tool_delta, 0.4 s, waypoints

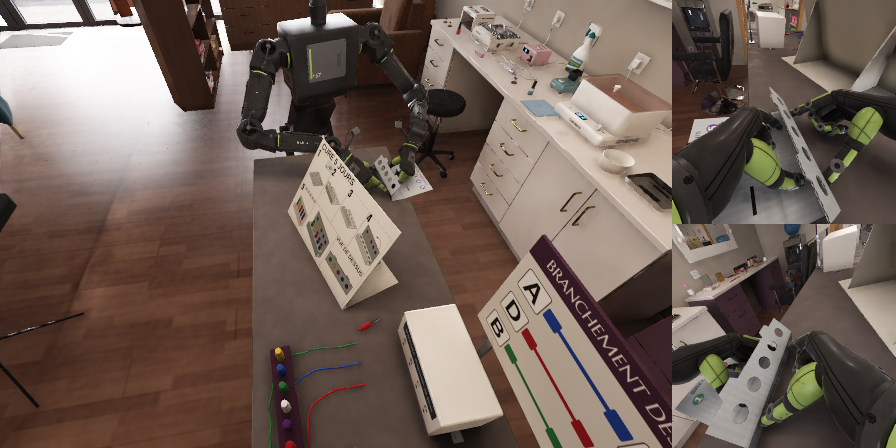R 168 814 911, 76 62 21, 26 0 -97, 76, tips 15 -16 122, 15 106 123, 6 44 74, -10 40 66, -22 39 59. L 203 828 923, -63 76 -16, -23 1 97, 54, tips 17 -1 124, 14 -96 125, 6 -44 74, -10 -40 66, -21 -39 60. Base. Camera 842, 0 76 65, 100 0 0

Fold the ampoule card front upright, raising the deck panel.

R503502501499501500482t504507502i502502499m500500499r500500500l500500500 L488503512499498500485t483494498i499505500m500500500l500500500 B500500500
